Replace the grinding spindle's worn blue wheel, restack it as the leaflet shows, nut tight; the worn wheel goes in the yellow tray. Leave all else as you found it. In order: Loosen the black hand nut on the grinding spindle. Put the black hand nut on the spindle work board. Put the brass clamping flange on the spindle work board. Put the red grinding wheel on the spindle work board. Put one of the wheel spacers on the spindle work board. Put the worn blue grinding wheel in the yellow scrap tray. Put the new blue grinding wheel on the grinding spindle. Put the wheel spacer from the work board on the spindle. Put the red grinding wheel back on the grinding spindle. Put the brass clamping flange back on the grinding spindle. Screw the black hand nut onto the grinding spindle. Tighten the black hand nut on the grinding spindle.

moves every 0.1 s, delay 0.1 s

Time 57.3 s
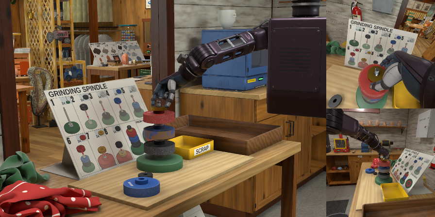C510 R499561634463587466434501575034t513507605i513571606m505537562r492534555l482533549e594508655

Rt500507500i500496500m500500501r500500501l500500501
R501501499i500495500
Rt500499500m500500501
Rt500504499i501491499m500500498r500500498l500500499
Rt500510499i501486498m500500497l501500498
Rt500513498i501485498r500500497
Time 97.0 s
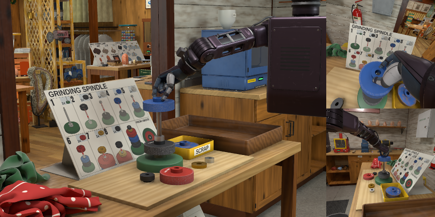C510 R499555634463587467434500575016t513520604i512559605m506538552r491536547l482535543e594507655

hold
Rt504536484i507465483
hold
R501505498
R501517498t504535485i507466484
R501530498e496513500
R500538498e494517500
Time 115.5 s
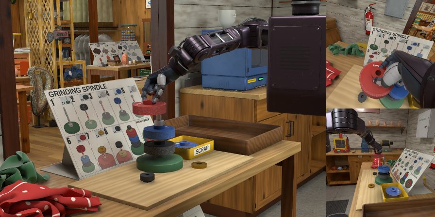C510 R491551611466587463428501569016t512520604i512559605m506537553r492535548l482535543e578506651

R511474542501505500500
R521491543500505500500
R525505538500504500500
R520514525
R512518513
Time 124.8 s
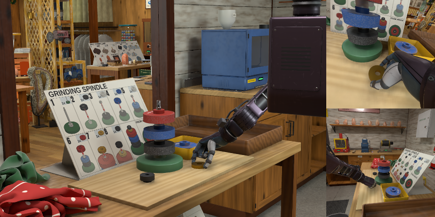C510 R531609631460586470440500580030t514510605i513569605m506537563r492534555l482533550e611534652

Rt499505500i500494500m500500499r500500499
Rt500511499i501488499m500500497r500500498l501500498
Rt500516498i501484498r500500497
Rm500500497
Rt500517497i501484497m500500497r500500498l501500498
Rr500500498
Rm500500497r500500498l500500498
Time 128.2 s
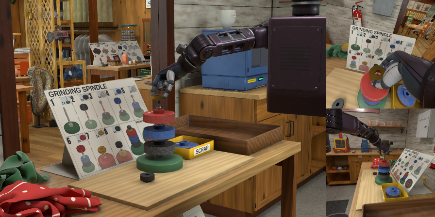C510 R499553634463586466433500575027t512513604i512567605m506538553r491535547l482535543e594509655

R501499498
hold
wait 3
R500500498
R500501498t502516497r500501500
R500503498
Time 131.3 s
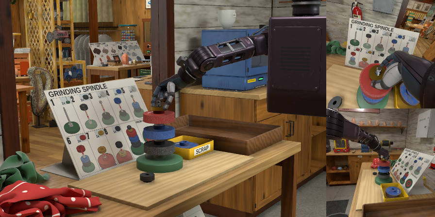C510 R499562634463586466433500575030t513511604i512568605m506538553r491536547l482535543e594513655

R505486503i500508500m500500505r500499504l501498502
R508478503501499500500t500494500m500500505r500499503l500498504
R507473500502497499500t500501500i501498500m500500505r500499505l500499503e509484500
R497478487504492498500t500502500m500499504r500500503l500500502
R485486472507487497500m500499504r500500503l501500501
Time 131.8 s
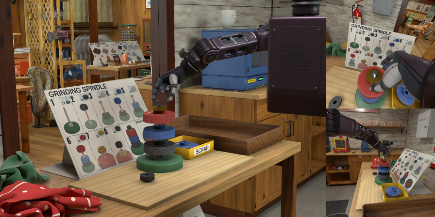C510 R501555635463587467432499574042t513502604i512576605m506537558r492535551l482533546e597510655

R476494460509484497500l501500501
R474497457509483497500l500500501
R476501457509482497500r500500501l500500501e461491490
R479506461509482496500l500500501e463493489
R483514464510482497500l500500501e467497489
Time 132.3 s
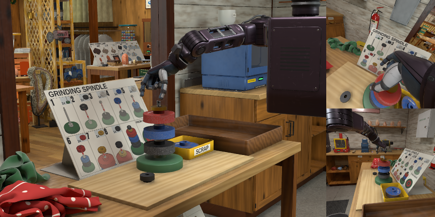C510 R492551619475592471416495555039t513504605i513574605m506536562r492535554l482533548e582505652

R488522469509482497500r500499501l500500501e471503489
R493530473509482497500l500500501
R497536478509483497500
R500543481509483497500
R502547483509482497500l501500501
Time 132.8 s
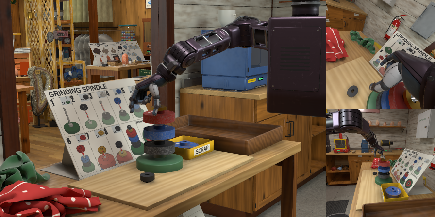C510 R487563605488597480404494527039t513504605i513574605m506536562r492534555l482533549e569507647

R504548484510482497500e484518493
R504549484510482497500
R504546484509484497500
R504544485508485497500
R503533489506488497500
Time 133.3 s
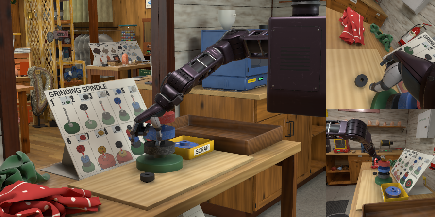C510 R489586599497600493400497497039t513504605i513574605m506536562r492534556l482533550e561516643

R502522492505491498500
R501511495
hold
hold
hold
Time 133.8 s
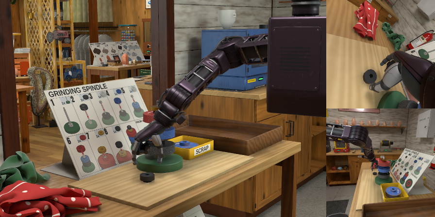C510 R490596596500600500401500484039t513504605i513574605m506536562r492534556l482533550e557521640

R501511499
R501522499t500505500i500494500l500500499
R500528499t500502500i500498500l500500499e498519495
R500524499t500507500i500494500r500500499e498516495
R500516499t500499500i500502500r500501500l500500501
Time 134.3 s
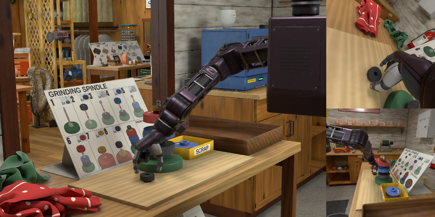C510 R490604596500600500401500484035t513507605i513571605m506536562r492534555l482533550e557526639

R501508499t500504500i500495500r500500501l500500501
R500502499t500511500i500489500r500500501
R500501499t500511500
Rt500502500i500497500r500500499
Rt501508498i501492498m500500499r500500498l500500498
Rt501515497i502486497m500500497r500500497
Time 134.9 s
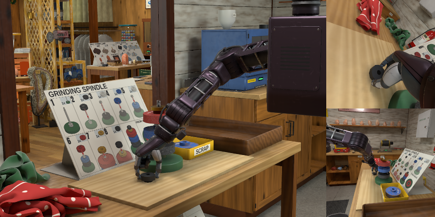C510 R490607596500600500401500484024t513513605i513564606m506536562r492534556l482533550e557529638

Rt501518496i502483496l501500498
Rt501520496i502482496m500500497r500500498l501501498
Rm500500497r500500498
R500496499r500500498l500500498
R500489499t502519496m500500497r500500498l500500498
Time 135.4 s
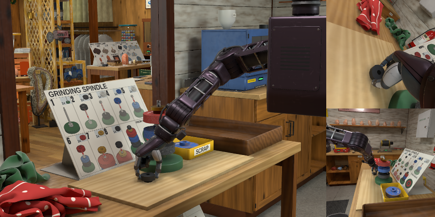C510 R490607596500600500401500484023t512515604i513563605m506537557r492534552l482534547e557529638

R501477500500499500500
R501464502500498500500m500500498r500500498l500500498
R502453507500496500500e505458509
R503446513500492500500m500501498r500501498l500501498
R505443517500489500500
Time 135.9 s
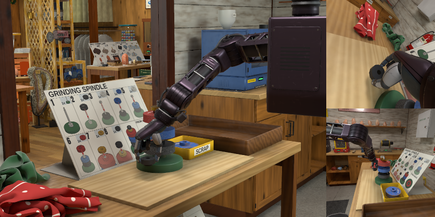C510 R490593598500600500402500481022t513515604i513563605m506537554r492534549l482534544e558519641

R505442519500488500500e519446507
R505441520500488500500e522454506
R505442520500488500500r500501499e525464506
R505442521500488500500e527477508
R505443522500488499500e527487509
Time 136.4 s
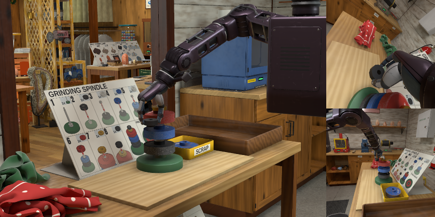C510 R493566608500600500407500463023t513515604i513563605m506538553r492535548l482535543e567496645

R506451522500486499500e523497509
R505465521500484500500
R505480518500481500500
R503490514500480500500
R503494512500479499500
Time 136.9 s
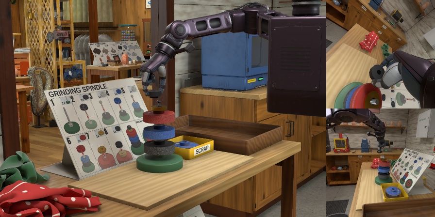C510 R495548618500600500420500440023t513515604i513563605m506538553r492535547l482535543e576495649

R503496511501480500500
R504497512501479500500
R504499513500479500500
R504499513500479500500e488504496
R503500514500480500500e488501495
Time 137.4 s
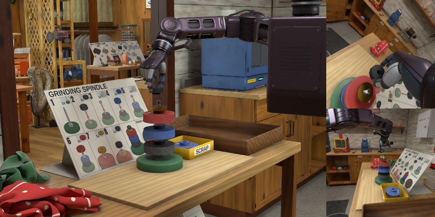C510 R497547624500600500444500417023t513515604i513563605m506538553r492535547l482535543e574502649

R503499513500480500500
R504500512500480500500
R504502510501481500500e484497492
R503503508501483500500e484482488
R501506506501488500500e485480488
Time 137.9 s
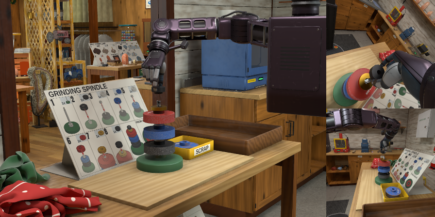C510 R498548631500600499474499403023t513515604i513563605m506538553r492535547l482535543e567503646

R501511505e491491493
R501513503
R502508502
R501502500501500500500
hold
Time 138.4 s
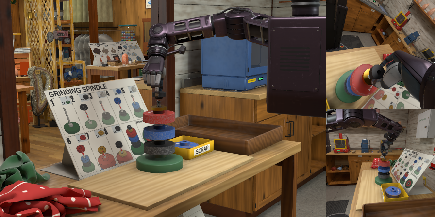C510 R498552633500600499482499402023t513515604i513563605m506538553r492535547l482535543e563499643

hold
hold
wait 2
R500501498
R499502498
R499504498
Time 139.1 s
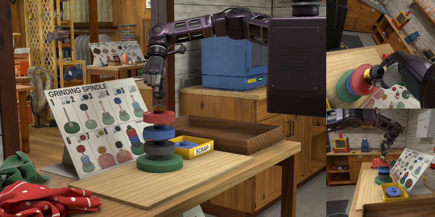C510 R498552633500600500482500402023t513515604i513563605m506538553r492535547l482535543e563499643

R500505498
R500506498
R501505499
R500505499
R501505499
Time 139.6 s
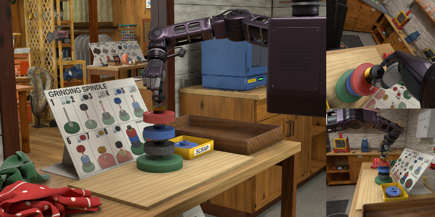C510 R498554633500600500482500402023t513515604i513563605m506538553r492535547l482535543e563500643

R500506498
R501504498
R500502498
hold
hold
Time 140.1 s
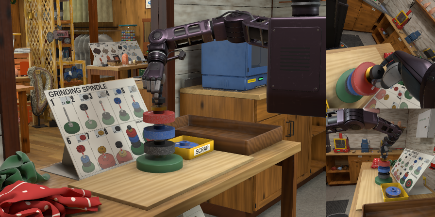C510 R498556633500600500482500402023t513515604i513563605m506538553r492535547l482535543e563502643

R500499498
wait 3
R501501498500506500500
R501501498500512500500
R501501499500521500500
R501502499500529500500e526499513
R501502499500542500500e536498516
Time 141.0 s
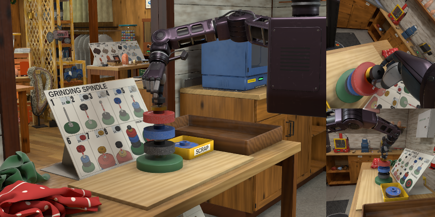C510 R498556633500600500469500405023t512515604i513562605m506538553r492535547l482535543e566501645

R501501499500552500500
R501501499500556500500
R500501498500554501500e518458494
R500501497499547501500t504519496r499501499
R501501498499538501500e492451478
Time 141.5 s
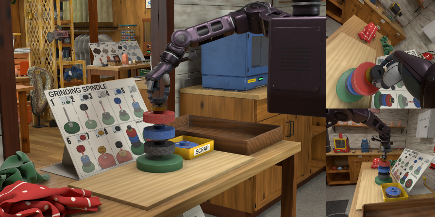C510 R498557633501600501411501455023t512515604i513562605m506538553r492535547l482535543e580492649

R501501498499532500500e491466482
R501501498500529499500e493480488
R501502497500532499500e496495496
R501502497500538500500e497509503
R500501498500543501500t506518496e496521509
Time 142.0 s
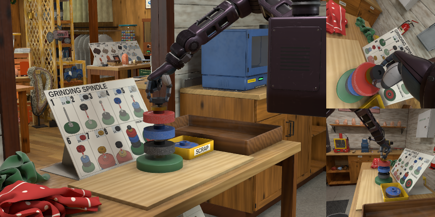C510 R498557633501600500400501508023t511515604i513563605m506538553r491536547l482535543e578478642

R500501498501549501500e488529509
R500501498501556500500e475525501
R499501497500559500500e463509486
R499502496500561499500e453487468
R499501497500560499500e450474454
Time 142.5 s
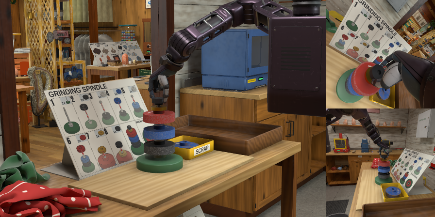C510 R499557634500600499438500578023t513515604i513563605m506538553r491536547l482535543e570486643

R499501497501561499500e450476448
R499501498501561500500e456490453
R499501498501560499500t503515497i501484496e459498454
R499501498500545500500t501506499i500493499e470501464
R498501498501525500500t499500500i500501500
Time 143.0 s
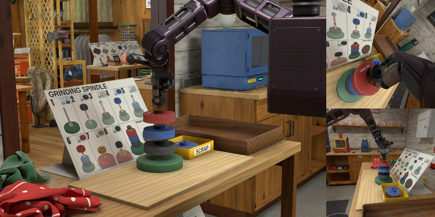C510 R499557633500600500530500595023t514515604i512563605m506538553r491536547l482535543e549479622

R499500498500509500500t500497500i501502500
R500500499500503500500t501495500i501504500
R500500499t501490500i501508500m500499503r500499503l500500501
Rt500492500m500499506l500499505
Rt500495500i500504500m500499506r500498506
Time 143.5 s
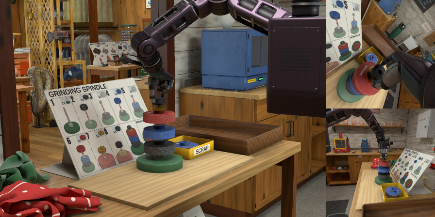C510 R498557633500600500551500586031t513510604i513570605m506537554r491536547l482535543e545479616

Rm500500505r500500503l500499502
R501499499500492500500i500499500m500500504r500500503l500500501e502494499
R501499499500472500500i500499500r500500502l501500501e513488508
R501499499500453500500e526489524
R501499498500443500500r500500502l500500501e535493535
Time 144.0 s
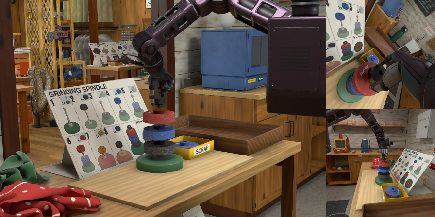C510 R498557633500600500539500592037t513505604i513573605m506536562r491535553l482533548e546477617

R501499499500441500500r500500501l500500501e541503543
R500499498500441501500e546518551
R500500498500441501500r500499501e553534557
R500499499500441501500e554540551
R501499501500442500500l501500501
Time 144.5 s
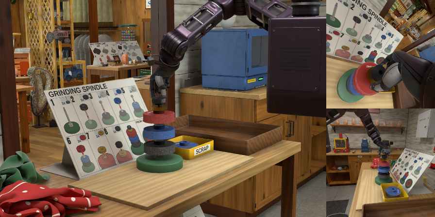C510 R498557633500600500447501585037t513505604i513573605m506536562r491534555l482533549e566481638

R501499500500442500500e542527526
R501499499499442500500
R500499499499447501500
R499499500499451501500
R499500500499454501500
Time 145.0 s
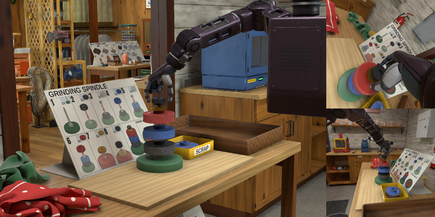C510 R499557633501600500400501508037t513505604i513573605m506536562r491534556l482533550e583493650

R499500499499454501500
R499500499500452501500
R500499499500448500500
R500499498500446500500
R499499497500451500500
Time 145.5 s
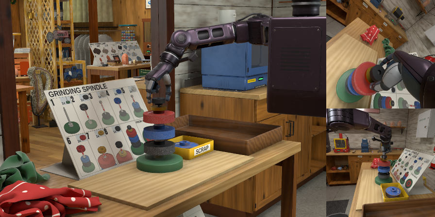C510 R498557634500600500424500435037t513505604i513573605m506536562r491534556l482533550e580505651

R500500497500458500500e465503485
R500500498500464500500t500506500i500495500l500499500e466488482
R501499499501477500500t500502500i500497500
R501498500501492500500t500508500i500493500m500500499r500500499l500500499e492488494
R502499500501502500500t500505500m499500500r500501500l501500500
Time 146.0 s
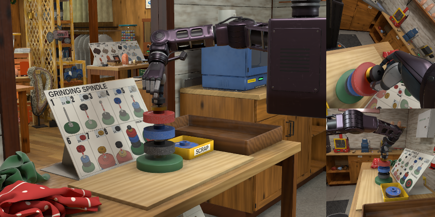C510 R498556633500600499479499402032t513508604i513570605m506536562r491533556l482533550e564506645

R502499500501506500500i500495500l500500501
R501500499500508500500t500503500i500495500m500500501l500500501
R500500499500511500500t499503500i499500500
R500500499500527500500t499504500
R501500499501546500500t500502500i500496500e537484514
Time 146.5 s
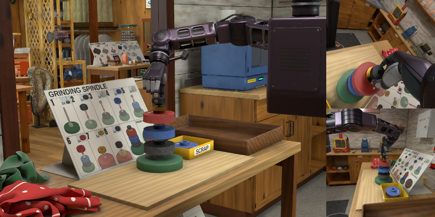C510 R498556633500600500470500404025t513514604i513565605m505536562r491534556l482533550e567504646

R501499499501558500500t501509499i502488498m500500498r500500498l500500498
R501498498500561501500t502515497i502481496m500500497l501500498
R501499498500552501500t502516497i502479495r500500497l501500498e518460495
R501498498499541502500t502517496i502479495m500500497l501500498
R501498498500532501500m500500497r500500498
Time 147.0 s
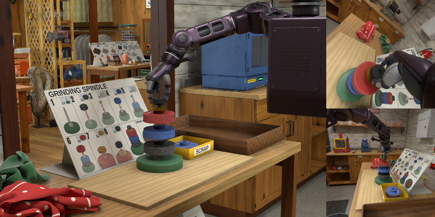C510 R498557634501600500409501458022t512516604i512564605m505536560r492534554l482533549e581492649

R501498498500530500500r500500498l500500498e490462480
R501498498500530500500m500500497r500500498l500500498e491473484
R501499498500531500500e495489493
R501499498500532500500t503517497i502481496m500500497r500500498l500500498e498503501
R501498498501533500500e498512506
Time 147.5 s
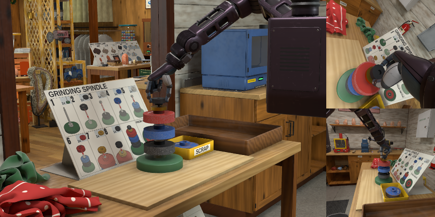C510 R499557634501600500400501507022t512516604i513564605m505536556r492534551l482533546e578478642

R501498498501540500500e494521508
R500499498501551500500t504516497m500501499r500501498l500501499e483526505
R500499498500560501500
R500499498501563500500e458502480
R500499497501563499500e450482462
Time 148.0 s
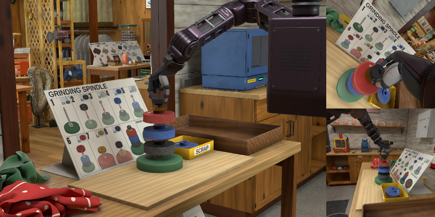C510 R499557634500600499430501571023t513516605i513564605m505537553r492535548l482534544e572486644

R500499497501564499500t502518496r500501499l500501499e447474449
R500498498501565500500e451479446
R500499499501564499500t502517496i502482496e456491448
R500498499501551499500t501508499i501491499e466498458
R500498498501530500500t501500500i500501500r500499501l500499501
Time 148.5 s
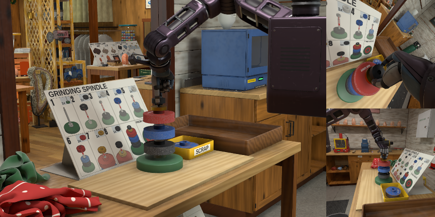C510 R499557633500600499525501597023t513515605i513563605m505537553r492536547l482535543e550478623

R500498498500513500500t501498500i500503500e491500488
Rt502496500i500504500
Rt502491500i500509500m500499503r500500502l500500501
Rt501492500i500507500m500500505r500500503l501498502
Rt500495500i500504500m500500505r500499503l501499504
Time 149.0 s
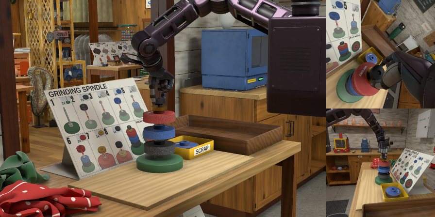C510 R499557633500600500551500586031t513510605i513569606m505537554r492535549l481534544e545478616

R501500498500495500500t499499500m500500505r500500502
R501500499500477500500m500500504r500500502l500500502
R501500499500457500500m500500503r500500502l500500501e524490523
R501499499500444500500t500501500m500500502l500500501e534493535
R501499498500440500500r500500502l500500501e541501543
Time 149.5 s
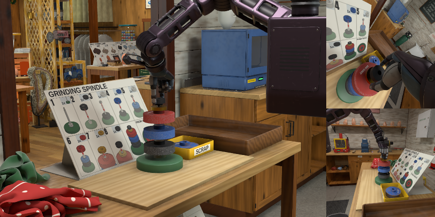C510 R499557633500600500527500596038t513505605i513573606m505537561r492534553l482533548e549476619

R501500498500440500500l500500501e546515550
R500500498499441501500r500500502l500500502e552532556
R500500499499442501500e554541553
R501500501500442501500
R501500500500441501500e544529528
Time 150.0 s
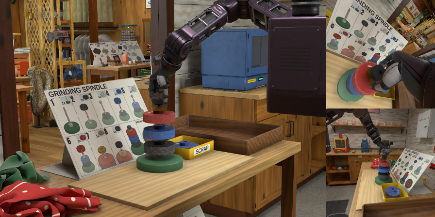C510 R499557633501600499435501576037t513506605i513573606m505537562r492534555l482533550e570484642

R500500499500443500500
R500500499500448500500
R499500500500453501500
R499499499499456501500
R499499500499457501500
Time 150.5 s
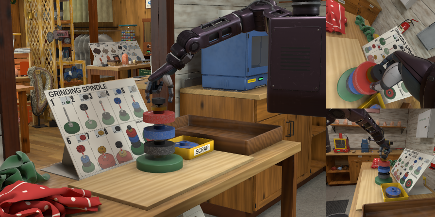C510 R499557633501600501400501497037t513506605i513573606m505537562r492534555l482533550e584494650

R500500499499455500500
R500501499500450500500e481526499
R500500498500445500500
R499499497500446501500
R499500497500451501500
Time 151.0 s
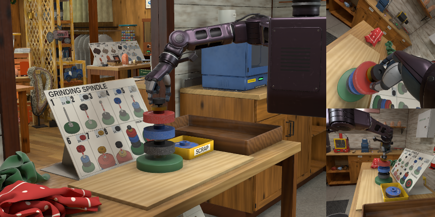C510 R499557634501600500430501428037t513506605i513573606m505537562r492534555l482533550e578505651

R500501498500457500500t500504500i500497500e460499482
R501500498500473500500t500511500i500490500e473488486
R500498499501490500500t500511500i500490500
R501499499501502500500t500501500i500497500
R501499499501505500500t500504499i500497499m500500499r500500499l501500499
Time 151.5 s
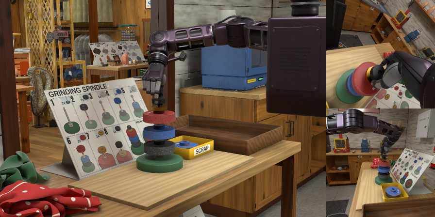C510 R498557633500600499480499402025t513513605i513565606m505537562r492534555l482533550e565506645

R501499499500508500500t501511498i501491498m500500497r500500497l501500498
R500499498500511500500t501517497i502484497
R500499499500528500500m500500497l501500498
R501499499501546500500t502519496i502482496m500500497r500500498l500500498e538484514
R501499499501558500500i501482496r500500498
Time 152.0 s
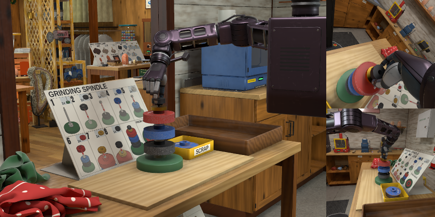C510 R498557633500600500462500407022t512515604i514563605m505537559r492534553l483533548e569505647

R501500499500559500500m500500497r500500498l500500498e532466504
R500499499499551501500t503518496r500500498
R500499499499540501500
R500499498500532501500m500500498r500500498l500501498e494456482
R501499499500530500500e488457478
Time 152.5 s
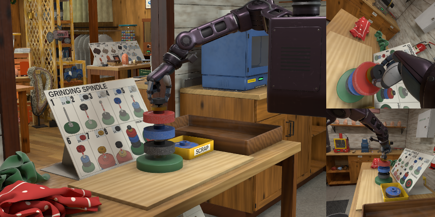C510 R499557633500600500405500468022t512516604i513564605m505537555r492534550l482533546e582490649

R501499499500530499500e490469482
R501500498500531499500m500501499r499501499l500501499e495488492
R501500499500532500500e498503501
R501499499500533501500e499512506
R501499499500540500500e494521508
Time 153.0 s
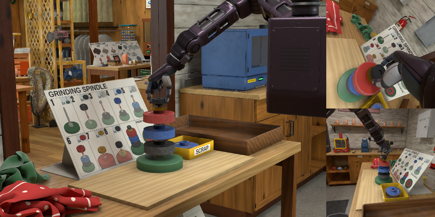C510 R499557633501600500401501516022t512516604i513564605m505538553r491535548l482534543e578479643

R500500499501550500500t503518496r500501499l500501499e484527506
R501499499501559500500
R501500498500564500500e457500479
R500500498500564500500e450480461
R501500498500564499500e448472448
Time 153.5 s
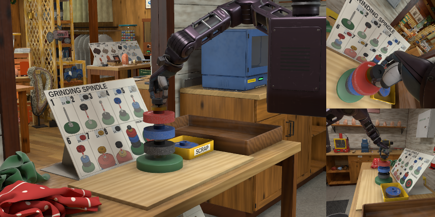C510 R499557633500600499444501583022t514516604i513564605m505538553r491536547l482536543e568486642

R501499499501563500500e452481448
R501499499501564499500e456493451
R501499499501552500500t500509499i500491499e466500460
R500499498500531500500t500501500i500501500e479500473
R501499498500513500500t500498500i500503500
